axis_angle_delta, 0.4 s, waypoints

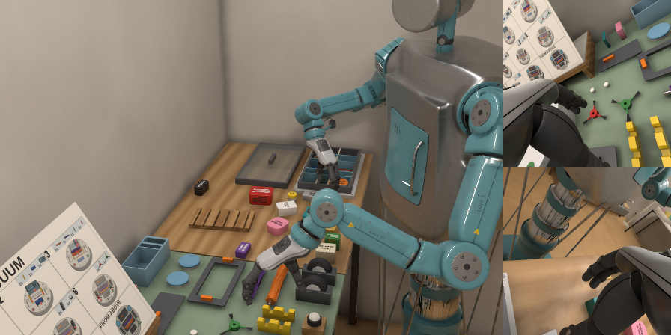R 227 -297 861, 2 -1 -100, -14 99 -1, 69, tips 15 5 124, 24 89 125, 6 89 125. L 523 239 906, 0 0 -100, -100 0 0, 96, tips 15 12 123, 21 -106 124, 4 -106 125. Base. Camera 758 1203 1668, -18 -89 -43, -98 21 -3

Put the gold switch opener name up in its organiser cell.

right position: 2.8 7.8 0.0; rotation: 0.01 0.02 1.00 25.6; gripper: 6.9; thumb: 0.0 0.0 0.0; index: 0.0 0.0 0.0; middle: 0.0 0.0 0.0
left position: 0.0 0.0 0.0; rotation: -0.93 -0.31 -0.20 0.1
base: 0.0 0.0 0.0
